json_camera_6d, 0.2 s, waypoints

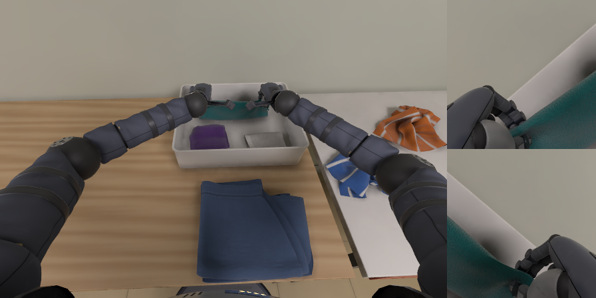R 155 -182 782, -1 24 97, -11 -96 24, 1, tips 19 43 123, 23 59 126, 4 57 125, -13 51 122, -28 53 109. L -64 -178 776, -1 25 97, -5 97 -25, 4, tips 15 -42 123, 20 -61 126, 4 -60 126, -13 -53 122, -27 -54 109. Base. Head 0 53. Camera 1410, 0 -61 -80
{"right": {"position": [0.155, -0.182, 0.782], "rotation": [-0.994, 0.101, -0.040, -0.108, -0.964, 0.241], "gripper": 0.001, "thumb": [0.019, 0.043, 0.123], "index": [0.023, 0.059, 0.126], "middle": [0.004, 0.057, 0.125], "ring": [-0.013, 0.051, 0.122], "little": [-0.028, 0.053, 0.109]}, "left": {"position": [-0.064, -0.178, 0.776], "rotation": [0.999, 0.050, 0.000, -0.049, 0.968, -0.247], "gripper": 0.004, "thumb": [0.015, -0.042, 0.123], "index": [0.020, -0.061, 0.126], "middle": [0.004, -0.060, 0.126], "ring": [-0.013, -0.053, 0.122], "little": [-0.027, -0.054, 0.109]}, "base": [0.000, 0.000, 0.000], "head": [-0.001, 0.920]}

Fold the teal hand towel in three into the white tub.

{"right": {"position": [0.157, -0.137, 0.783], "rotation": [-0.994, 0.104, -0.033, -0.109, -0.976, 0.190], "gripper": 0.000, "thumb": [0.019, 0.066, 0.110], "index": [0.020, 0.040, 0.119], "middle": [0.005, 0.049, 0.121], "ring": [-0.013, 0.051, 0.122], "little": [-0.028, 0.053, 0.109]}, "left": {"position": [-0.062, -0.134, 0.777], "rotation": [0.999, 0.052, 0.001, -0.051, 0.980, -0.190], "gripper": 0.000, "thumb": [0.019, -0.068, 0.110], "index": [0.020, -0.041, 0.119], "middle": [0.005, -0.051, 0.122], "ring": [-0.013, -0.052, 0.122], "little": [-0.027, -0.054, 0.109]}, "base": [0.000, 0.000, 0.001], "head": [-0.001, 0.922]}
